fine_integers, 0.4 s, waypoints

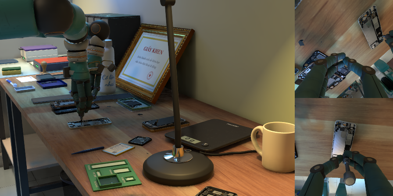R 518 -87 60, 1 0 -100, 11 -99 0, 3, tips 0 -9 145, 12 9 146, -12 13 145. L 580 46 55, -29 -12 -95, -70 -65 29, 0, tips 0 6 145, 12 -4 146, -12 -3 146. Base. Camera 172 -1256 391, 43 87 -25, 90 -45 -2
51752,-8659,5951,31361,1799,80,303,0,-933,14501,1152,866,14598,-1151,1294,14530,58013,4555,5460,26503,-11751,-3186,0,0,567,14510,1151,-393,14625,-1151,-317,14632,0,0,0

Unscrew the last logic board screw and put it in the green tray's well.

51718,-8687,5726,30792,5892,7,0,0,1147,13405,1152,-195,14189,-1152,-901,13531,57971,4561,5391,26459,-11707,-3119,0,0,388,14444,1151,-241,14542,-1151,-162,14586,54,0,2
